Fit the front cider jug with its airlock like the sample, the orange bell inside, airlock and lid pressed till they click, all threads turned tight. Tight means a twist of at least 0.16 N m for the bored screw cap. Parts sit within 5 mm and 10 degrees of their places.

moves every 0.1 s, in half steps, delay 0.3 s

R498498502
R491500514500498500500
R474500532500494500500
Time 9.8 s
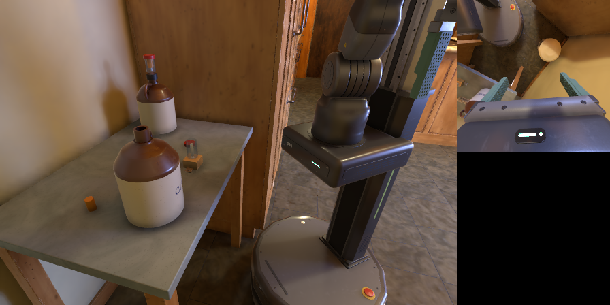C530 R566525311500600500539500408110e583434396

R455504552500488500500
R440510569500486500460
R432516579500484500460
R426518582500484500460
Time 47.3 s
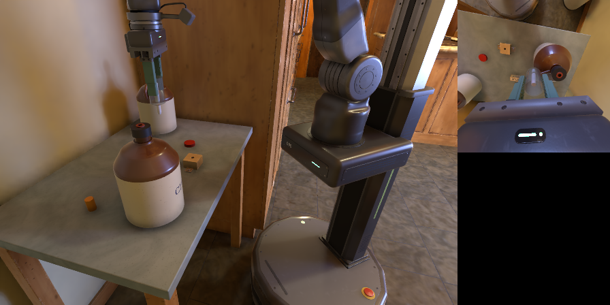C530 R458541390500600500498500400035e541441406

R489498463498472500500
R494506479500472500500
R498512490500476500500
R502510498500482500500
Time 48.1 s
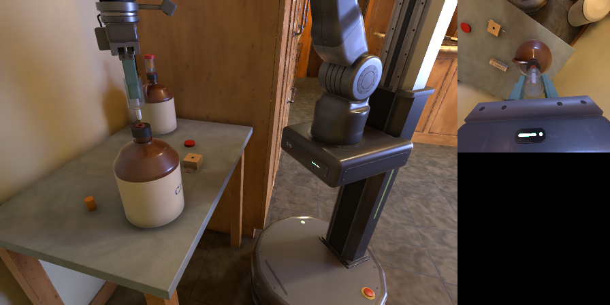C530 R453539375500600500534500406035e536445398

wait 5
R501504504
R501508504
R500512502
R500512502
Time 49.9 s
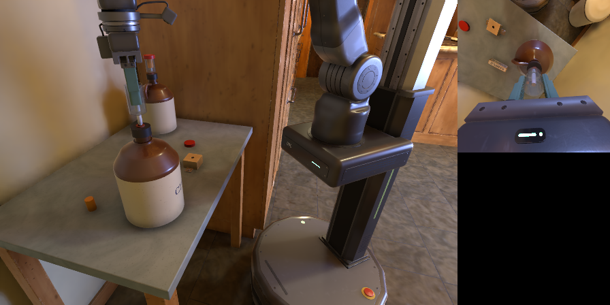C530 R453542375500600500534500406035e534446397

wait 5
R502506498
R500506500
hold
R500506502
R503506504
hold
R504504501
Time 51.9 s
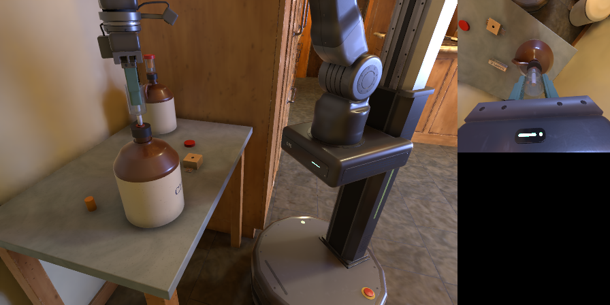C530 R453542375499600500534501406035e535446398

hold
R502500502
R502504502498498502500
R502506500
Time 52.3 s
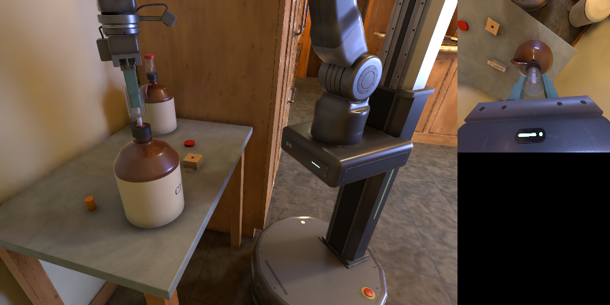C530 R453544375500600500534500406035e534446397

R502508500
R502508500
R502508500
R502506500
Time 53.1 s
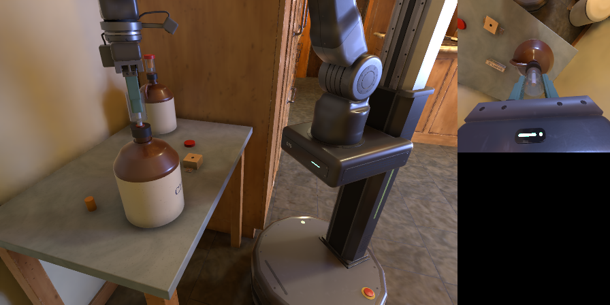C530 R453546375499600500535500406035e534447397

R500506500
R502506500
R502508500
hold
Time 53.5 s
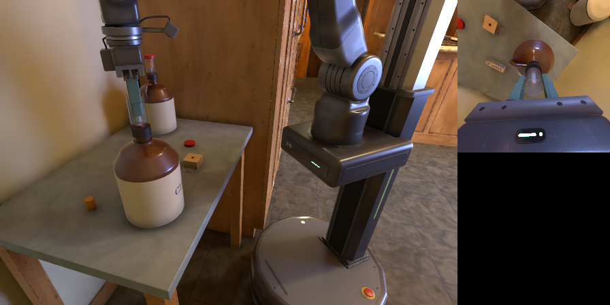C530 R453548375499600500535500406035e533447397

R502510500
R502508502500502500500
hold
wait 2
R500498500
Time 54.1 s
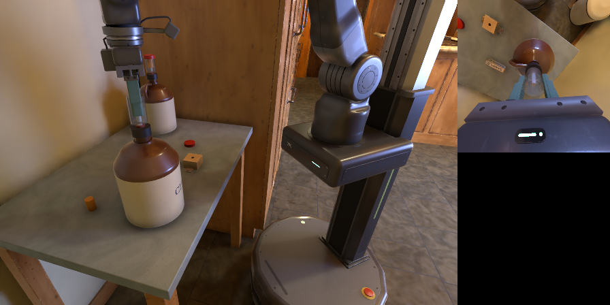C530 R453548375498600500534500406035e533447397

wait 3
R502500502
hold
R502506502
R502510502
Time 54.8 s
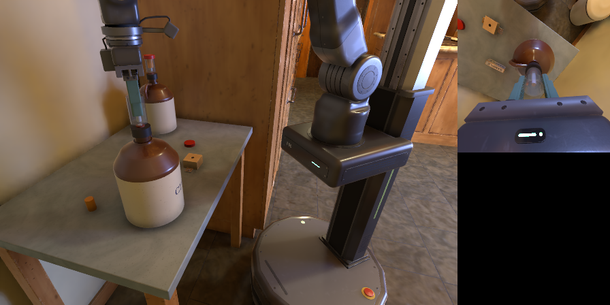C530 R453548375499600500534500406035e533447397

R502516500
R500522500
R500526500
R500530500
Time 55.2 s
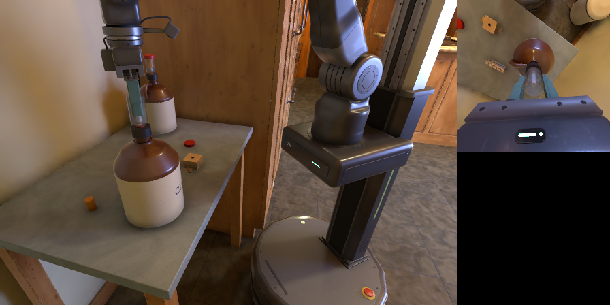C530 R453548375498600500534500406035e533447397

hold
hold
R502528500
hold
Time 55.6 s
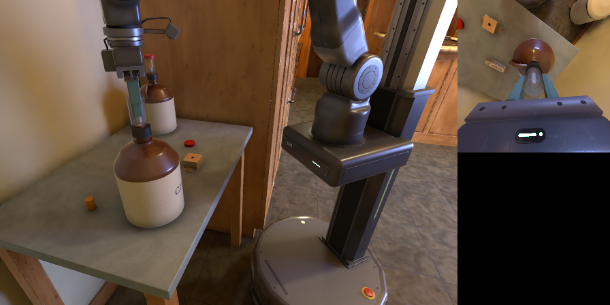C530 R453548375498600500534500406035e533447396

R502526500
R502518502
R502508502
R502502500
R502496500
hold
R502494502
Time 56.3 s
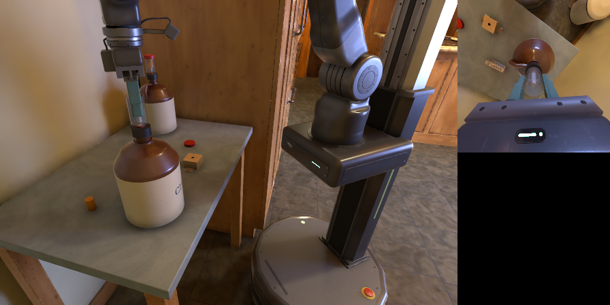C530 R453548375498600499534500406035e533447397

hold
hold
R502498502
hold
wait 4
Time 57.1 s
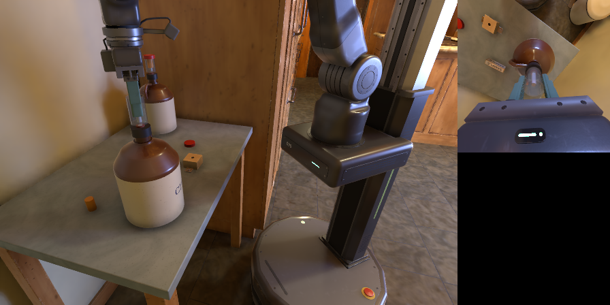C530 R453548375498600499534500406035e533447397

hold
hold
R502498502500500500523
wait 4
R502482500500494502500
R502456500499486504500
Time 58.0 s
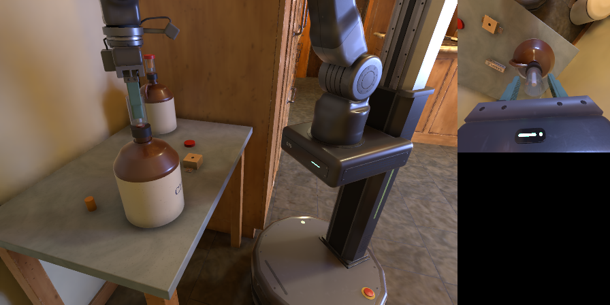C530 R453548375498600499534500406058e533447397

R496434499495480507500
R486426501496474509500
R466444503496470509500
R444472503494468509486
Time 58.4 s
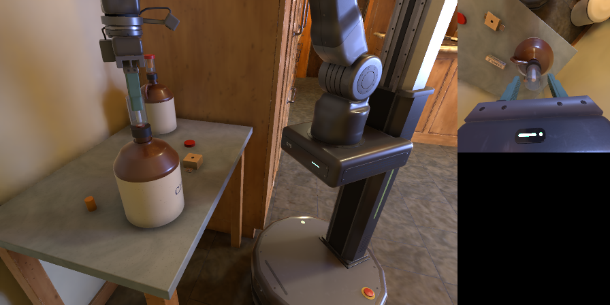C530 R453542375496600499540500408058e535445398

R423510503494468509500
R413540505494470509500
R417564504492470510500
R424576505492470510500
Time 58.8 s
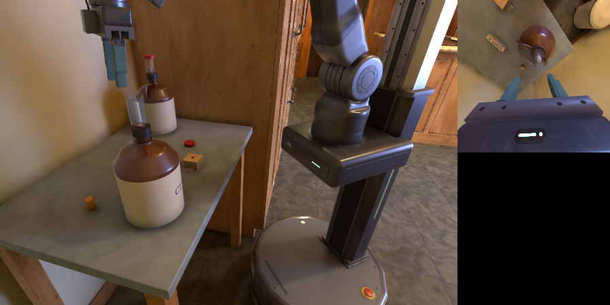C530 R443533375490599493559500420058e536445400

R433584503492470510500
R441592501491470508500
R449596502491470508500
R457598500489470508500
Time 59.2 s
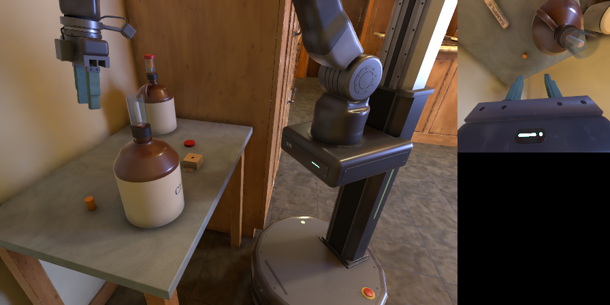C530 R426547376487598485576500435044e521454398

R465602499489470506500
R471604500491468506500
R479602498491468506500
R485598499489470504500
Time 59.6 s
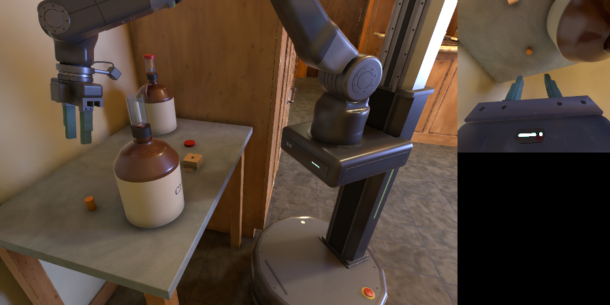C530 R415568376487596475589500454044e507467398

R493586497489470504500
R498570498489470504500
R501550496488470502500
R504534497488470502500
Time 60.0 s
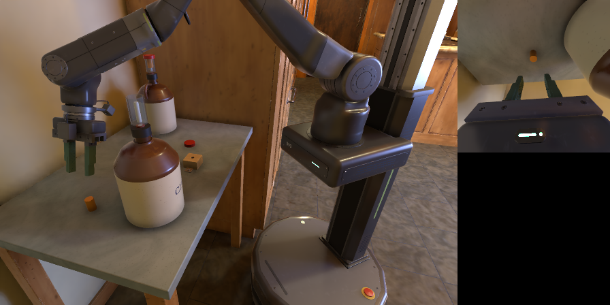C530 R410590375491593466597500475044e495482399

R504520497490474502500
R504510499494480501500
R504506497496488499500
R504504499
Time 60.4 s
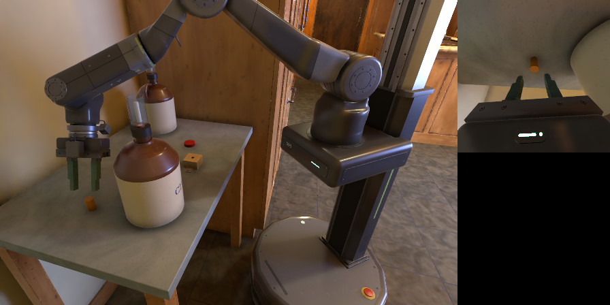C530 R410600374497591458600501495044e488492401

R502502500
hold
hold
hold
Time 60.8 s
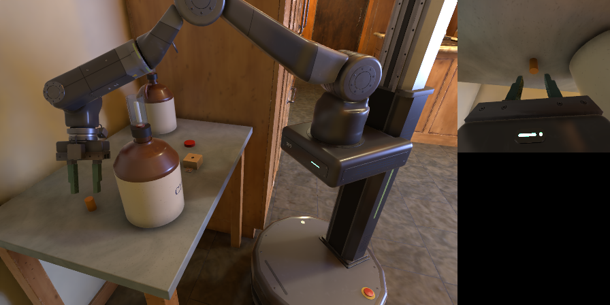C530 R411602374502589454600500505044e486496402

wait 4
R504514499
R504530499
R504530499
R502518500
R502508500
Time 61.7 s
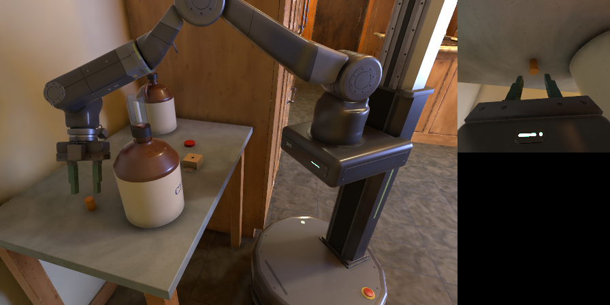C530 R410603374502589454600500505044e486496402

R502504500
hold
hold
hold
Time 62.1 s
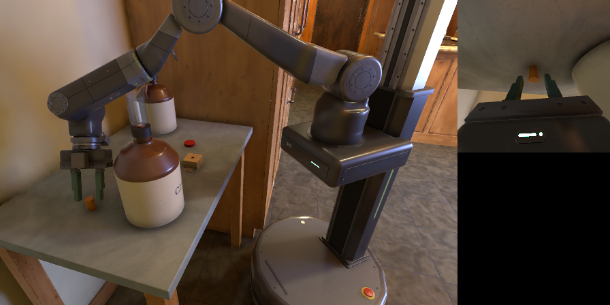C530 R411608374502589454600500505044e485499402

R502498500500500502474
hold
hold
hold
hold
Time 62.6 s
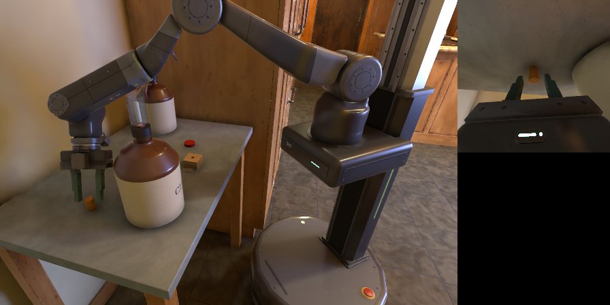C530 R411609374502589454600501505044e485499402

hold
R502486500500504500496
R502462500500512500500
R502432500500520500500
R502406502500526500500
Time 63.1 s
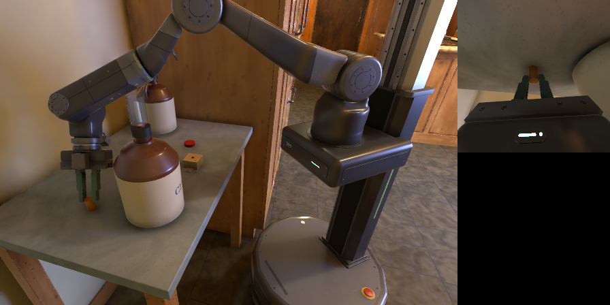C530 R411609374501589454600501504021e485499402

R504392501500528500500
R508388500500530500500
R512386500500530500500
R516386499500530498500
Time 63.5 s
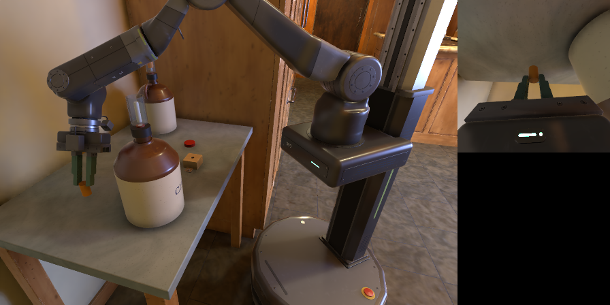C530 R411593374494589455599501488021e490488402

R520388500500530498500
R525390501500530500500
R533390500500530500500
R540392498500530500500
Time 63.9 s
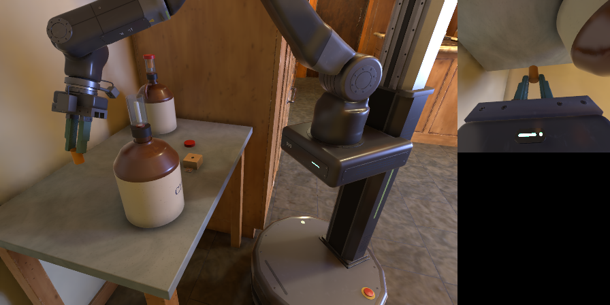C530 R413569374484589457594500467021e502471403

R549398500500530500500
R559404501500532500500
R571416498500532500500
R586428499500530500500
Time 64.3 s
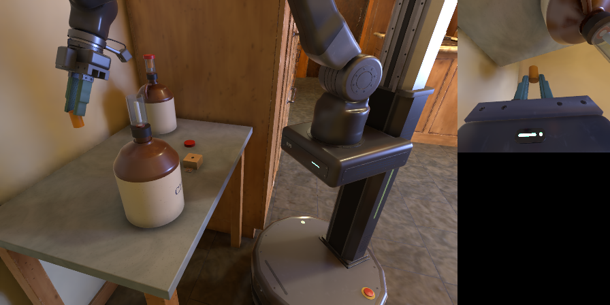C530 R420546374475589461584500446021e517456404

R589448499500530500500
R586468499500530498500
R573488500500530498500
R557500501500530500500
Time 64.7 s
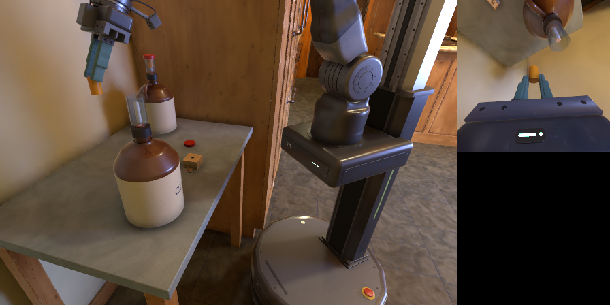C530 R436529375466589468570501428021e538442406

R541506502500530500500
R525508503500532500500
R515508503500528500500
R508508500500522500500
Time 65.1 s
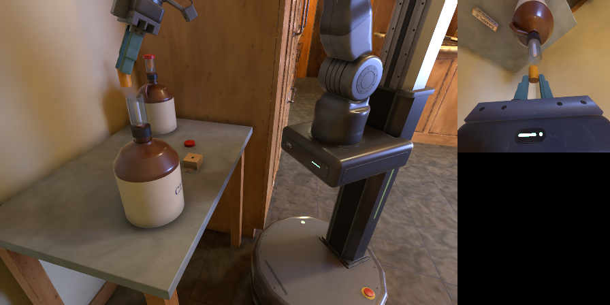C530 R450527375460589476552500414021e554436409

R502506502500514500500
R500504502
R502504502
hold
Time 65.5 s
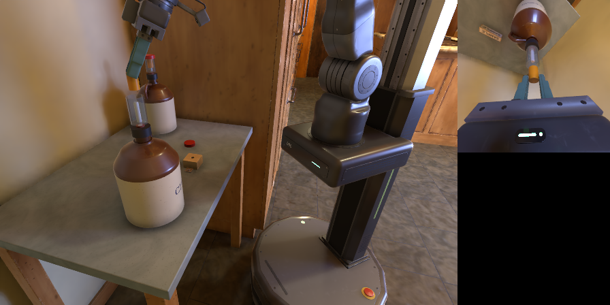C530 R453529375457589483536500407021e558435408

hold
hold
R498512500
R496526499
R498532498
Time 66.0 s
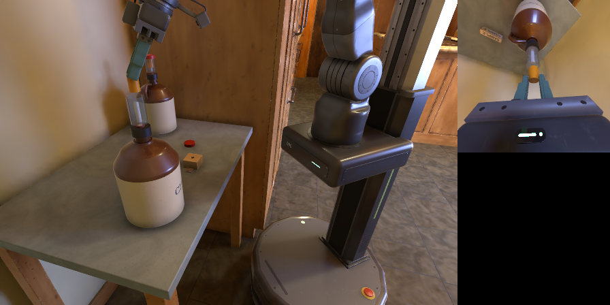C530 R453530375456589484534500406021e557435408

R500526500
R502518502
R502512502
R502508502
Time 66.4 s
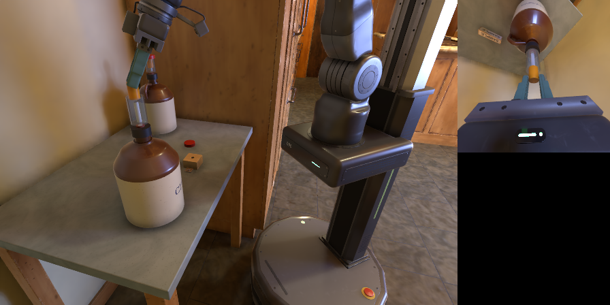C530 R452535375457589484534500406021e555436406

R502504500500500500510
R500500500500500500509
hold
R502498502
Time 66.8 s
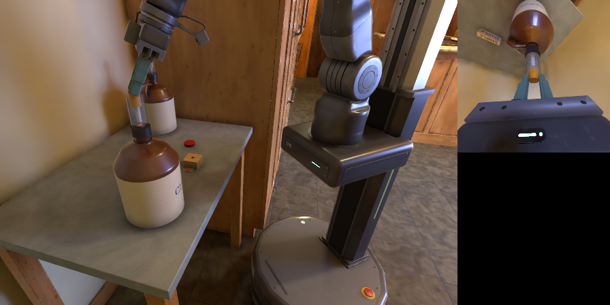C530 R452538375457589484534500406021e553437406

hold
hold
hold
hold
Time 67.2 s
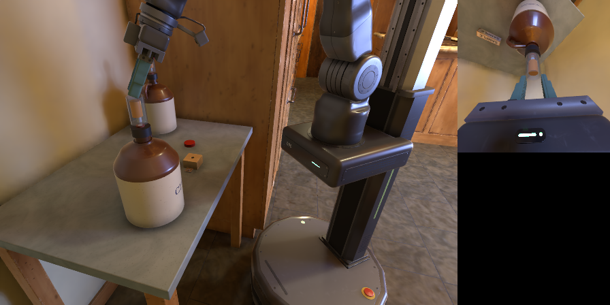C530 R452538375457589485534500406030e553437406

hold
R502484512500502498500
R505474527501504496500
R509482553502504491500
R511502577502504491536
R511518596502506491500
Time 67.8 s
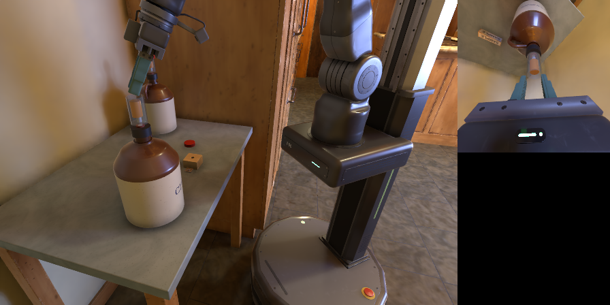C530 R452536376457589485533500406030e553437406

R514528603504506491500
R514538603504506489500
R512542602504506489500
R512546600502506491500
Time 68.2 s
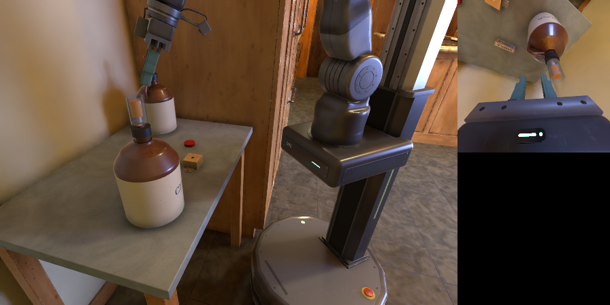C530 R454537393463592488530500404030e555436411

R513548597502506491500
R513554595504506491500
R512558591504508491500
R513562587502506491500
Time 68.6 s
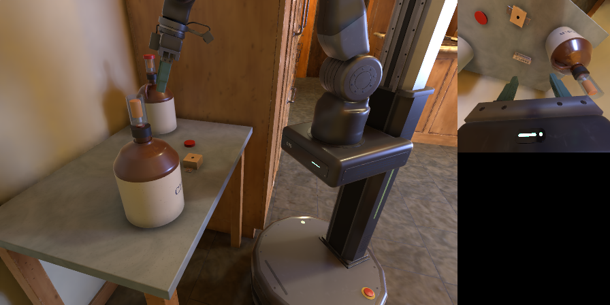C530 R457547415469595491526499403066e551437416

R513562585502506491500
R510566584504506489500
R510572580504506489500
R511578575502506491500
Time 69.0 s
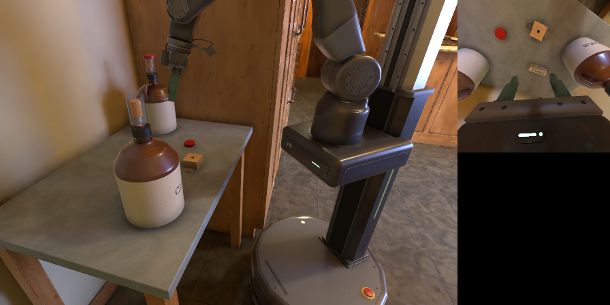C530 R459560434475597494521499402066e541440421

R512582569502506491500
R510586561502506491500
R509590553502506491500
R508590541502506491500
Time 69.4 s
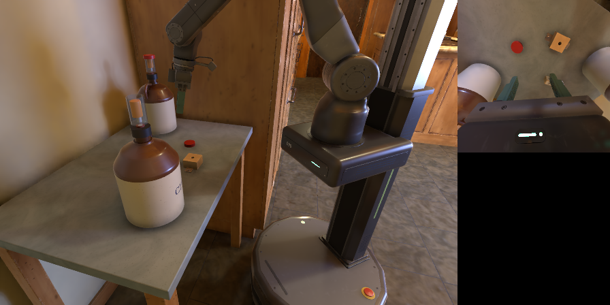C530 R461576451482598496517499401066e528446428

R508586531502506491500
R505574517502506491500
R506560509502506489500
R505542503502506489500
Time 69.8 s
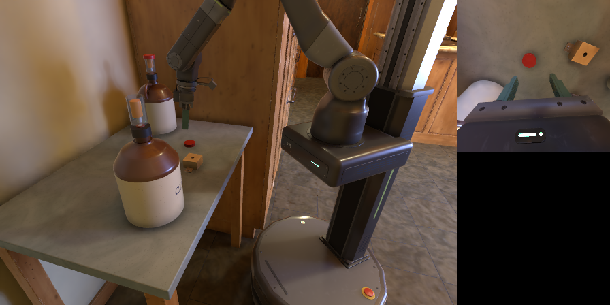C530 R462595462489599498513499401066e514458436

R504528501500506492500
R504516499501506494500
R502510500501504496500
R502506500
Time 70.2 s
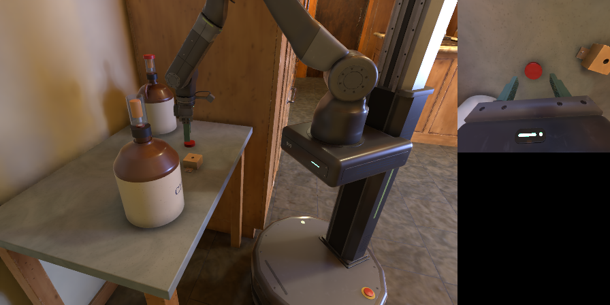C530 R462607464496600500508500400066e504468439

hold
R502500500
hold
hold
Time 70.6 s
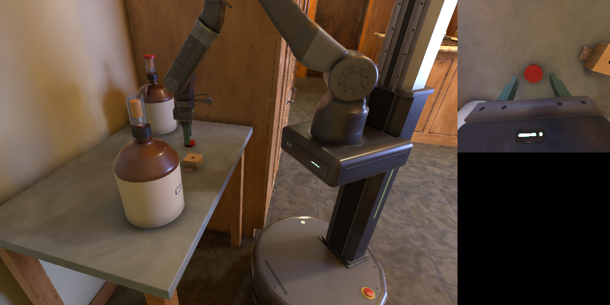C530 R463610464499600500506500400066e502471439

hold
R506510499
R510522498
R508524498
R504514499
R502508500
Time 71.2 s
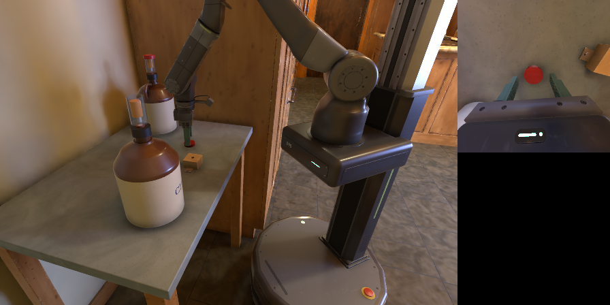C530 R463612464499600500506500400066e501471439

hold
R502500500
hold
hold
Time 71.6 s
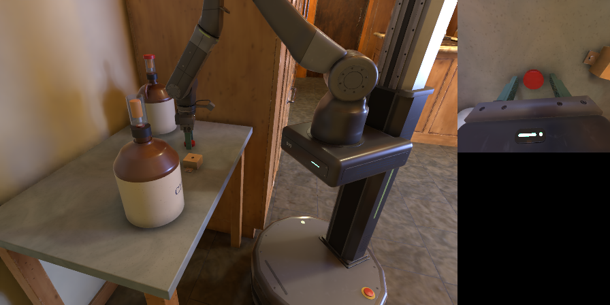C530 R464615464499600500506500400066e499474440

R502498500500500500464
hold
hold
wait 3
R502486498
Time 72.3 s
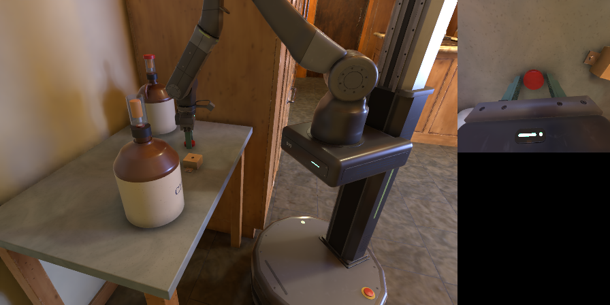C530 R464615464499600500506500400054e499474440

R502462498500500498500
R500432492
R501410484500500498500
R498396472501500496500
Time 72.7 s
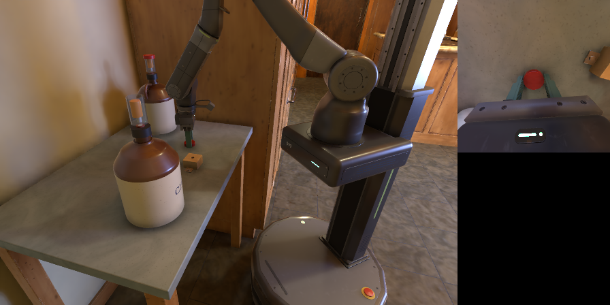C530 R464615464499600500506500400041e499473440

R497394462
R492398451499500496500
R493402442
R489406435499500496500
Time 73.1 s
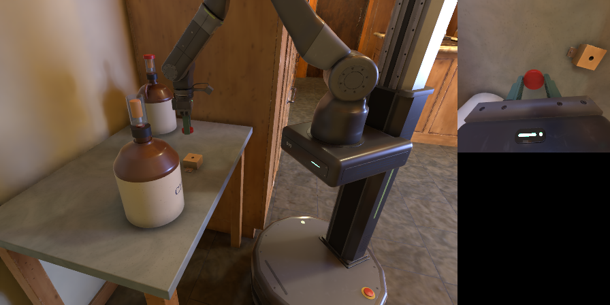C530 R463597461501600500506500400041e509462435

R490410429
R489416423499500496500
R488420419
R485424415499500496500
